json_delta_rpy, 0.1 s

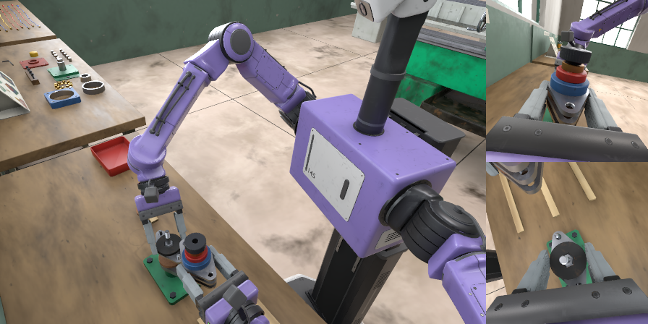R 525 -31 125, -3 57 -82, 100 4 -1, 58. L 489 93 198, 28 -96 0, -96 -28 0, 58. Base. Camera 566 435 718, -33 -71 -62, -92 39 4

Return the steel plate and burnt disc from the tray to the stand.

{"right": {"position": {"x": -0.2, "y": -0.8, "z": -7.3}, "grip": 0.51}, "left": {"grip": 0.51}}
